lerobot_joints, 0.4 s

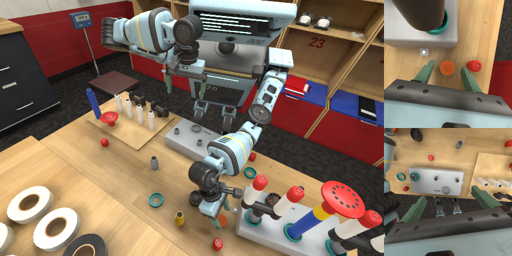R joints 155 30 -85 106 -58 101 -100, 419 -106 339, 0 0 -100, 0 -100 0, 110. L joints 114 -10 -80 25 48 -94 106, 701 117 52, 14 46 -88, 95 -31 0, 64. Torso joints 300. Base. Camera 965 23 705, -71 -12 -70, -23 97 7
{"right_j1.pos": 154.7, "right_j2.pos": 30.5, "right_j3.pos": -85.3, "right_j4.pos": 105.6, "right_j5.pos": -58.3, "right_j6.pos": 101.5, "right_j7.pos": -100.3, "right_grip.pos": 100, "left_j1.pos": 114.0, "left_j2.pos": -9.6, "left_j3.pos": -80.1, "left_j4.pos": 24.6, "left_j5.pos": 48.0, "left_j6.pos": -94.1, "left_j7.pos": 105.9, "left_grip.pos": 58, "t1.pos": 299.7, "forward.pos": 0.0, "left.pos": 0.0, "turn_left.pos": 0.0}

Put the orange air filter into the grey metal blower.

{"right_j1.pos": 154.7, "right_j2.pos": 30.5, "right_j3.pos": -85.2, "right_j4.pos": 105.6, "right_j5.pos": -58.3, "right_j6.pos": 101.5, "right_j7.pos": -100.3, "right_grip.pos": 100, "left_j1.pos": 113.1, "left_j2.pos": -11.5, "left_j3.pos": -80.3, "left_j4.pos": 20.2, "left_j5.pos": 47.3, "left_j6.pos": -91.6, "left_j7.pos": 104.8, "left_grip.pos": 58, "t1.pos": 299.7, "forward.pos": -0.2, "left.pos": 0.0, "turn_left.pos": 0.0}
